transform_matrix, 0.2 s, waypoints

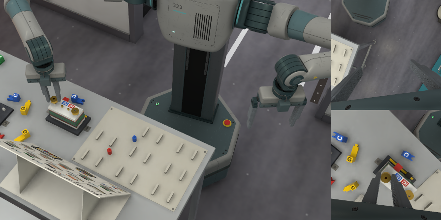R 505 -409 962, 0 0 -100, -40 92 0, 27. L 449 360 1092, 0 0 -100, -39 92 0, 128. Base. Camera 1326 264 2279, -56 -17 -81, -31 95 2
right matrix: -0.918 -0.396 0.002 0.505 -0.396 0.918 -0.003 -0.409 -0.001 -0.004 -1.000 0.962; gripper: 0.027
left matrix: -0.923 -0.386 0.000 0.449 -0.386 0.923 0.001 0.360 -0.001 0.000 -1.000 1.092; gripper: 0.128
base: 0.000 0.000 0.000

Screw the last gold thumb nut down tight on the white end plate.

right matrix: -0.919 -0.395 -0.005 0.505 -0.395 0.919 -0.004 -0.409 0.006 -0.002 -1.000 0.955; gripper: 0.020
left matrix: -0.924 -0.384 0.001 0.449 -0.384 0.924 0.001 0.360 -0.001 0.000 -1.000 1.092
base: 0.001 0.000 0.000
